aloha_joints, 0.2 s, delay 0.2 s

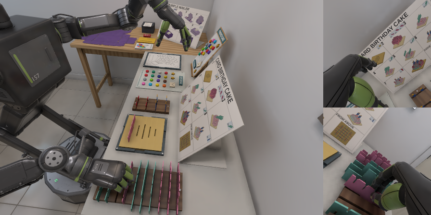R joints 51 67 -68 117 -163 45 -113, 535 -263 50, 40 5 -92, 91 12 40, 0, tips 15 40 124, 24 53 125, 6 53 125, -10 40 62, -21 40 56. L joints 95 33 -56 84 61 -100 40, 580 189 323, 0 0 -100, -100 0 0, 96, tips 15 12 123, 21 -106 124, 4 -106 125, -13 -107 122, -28 -104 102. Torso joints 352. Base. Camera 667 -439 591, -13 70 -70, 97 22 5
[1.653, 0.576, -0.979, 1.463, 1.072, -1.753, 0.700, 1.00, 0.015, 0.012, 0.123, 0.021, -0.106, 0.124, 0.004, -0.106, 0.125, -0.013, -0.107, 0.122, -0.028, -0.104, 0.102, 0.893, 1.167, -1.193, 2.039, -2.853, 0.779, -1.975, 0.00, 0.015, 0.040, 0.124, 0.024, 0.053, 0.125, 0.006, 0.053, 0.125, -0.010, 0.040, 0.062, -0.021, 0.040, 0.056, 0.352, 0.000, 0.000, 0.000]

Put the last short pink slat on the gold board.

[1.653, 0.576, -0.979, 1.463, 1.072, -1.753, 0.700, 1.00, 0.015, 0.012, 0.123, 0.021, -0.106, 0.124, 0.004, -0.106, 0.125, -0.013, -0.107, 0.122, -0.028, -0.104, 0.102, 0.920, 1.176, -1.188, 2.054, -2.814, 0.796, -1.996, 0.00, 0.017, 0.052, 0.119, 0.023, 0.048, 0.123, 0.006, 0.047, 0.122, -0.010, 0.041, 0.057, -0.021, 0.039, 0.053, 0.352, 0.000, 0.000, 0.000]
